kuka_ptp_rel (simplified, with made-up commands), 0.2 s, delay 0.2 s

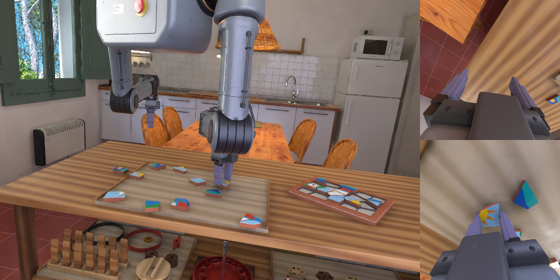R joints -12 12 -48 106 59 -89 84, 252 -90 40, 0 0 -100, -100 6 0, 41. L joints 5 4 35 97 3 -104 -72, 389 495 133, 0 0 -100, -57 -82 0, 94. Torso joints 595. Base. Camera -558 -682 423, 75 62 -23, 65 -76 7

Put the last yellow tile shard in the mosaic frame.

R: PTP_REL {A1 -0.68, A2 1.68, A3 3.91, A4 2.66, A5 -3.03, A6 -2.46, A7 -6.65}
R: GRIP(37.9)
L: PTP_REL {A1 0.05, A2 0.04, A3 0.00, A4 -0.04, A5 0.00, A6 -0.01, A7 -0.01}
